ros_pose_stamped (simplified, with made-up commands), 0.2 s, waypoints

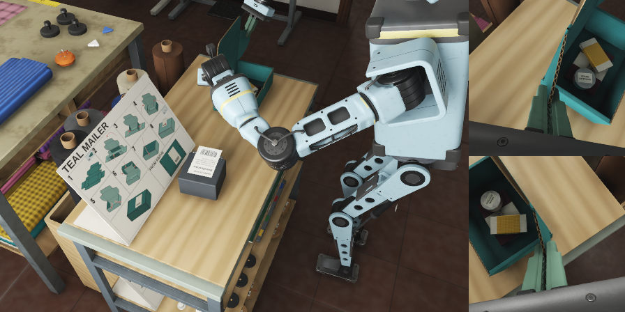R 586 -145 1007, 26 43 -86, 92 -39 8, 2. L 585 153 989, 30 -56 -77, -92 -39 -8, 2. Base. Camera 100 1165 1895, 25 -61 -75, -93 -38 0
right_pose: {position: {x: 0.5862, y: -0.1453, z: 1.0069}, orientation: {x: -0.799, y: -0.542, z: -0.236, w: 0.110}}
right_gripper: {position: 0.0023}
left_pose: {position: {x: 0.5852, y: 0.1531, z: 0.9890}, orientation: {x: 0.777, y: -0.531, z: 0.302, w: 0.157}}
left_gripper: {position: 0.0023}
base: {forward: 0.0000, left: 0.0000, turn_left: 0.000}

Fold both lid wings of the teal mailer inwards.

right_pose: {position: {x: 0.5770, y: -0.1412, z: 1.0056}, orientation: {x: -0.833, y: -0.479, z: -0.262, w: 0.093}}
right_gripper: {position: 0.0000}
left_pose: {position: {x: 0.5747, y: 0.1487, z: 0.9868}, orientation: {x: 0.808, y: -0.472, z: 0.328, w: 0.132}}
left_gripper: {position: 0.0002}
base: {forward: -0.0001, left: 0.0001, turn_left: 0.000}
